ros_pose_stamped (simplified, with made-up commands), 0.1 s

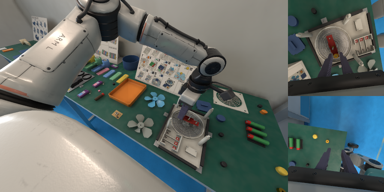R 315 -334 137, 0 0 -100, -100 -2 0, 40. L 450 20 60, 0 0 -100, -98 18 0, 28. Base. Head 32 46. Camera 138 42 446, 59 37 -72, 53 -85 0
right_pose: {position: {x: 0.3155, y: -0.3335, z: 0.1370}, orientation: {x: 0.714, y: -0.700, z: -0.002, w: 0.001}}
right_gripper: {position: 0.0402}
left_pose: {position: {x: 0.4499, y: 0.0205, z: 0.0602}, orientation: {x: 0.641, y: -0.767, z: -0.002, w: 0.002}}
left_gripper: {position: 0.0276}
base: {forward: 0.0000, left: 0.0000, turn_left: 0.000}
head: {pan: 0.553, tilt: 0.802}

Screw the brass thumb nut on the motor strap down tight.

right_pose: {position: {x: 0.3155, y: -0.3333, z: 0.1371}, orientation: {x: 0.714, y: -0.700, z: -0.002, w: 0.002}}
left_pose: {position: {x: 0.4501, y: 0.0203, z: 0.0607}, orientation: {x: 0.713, y: -0.701, z: -0.001, w: 0.002}}
left_gripper: {position: 0.0000}
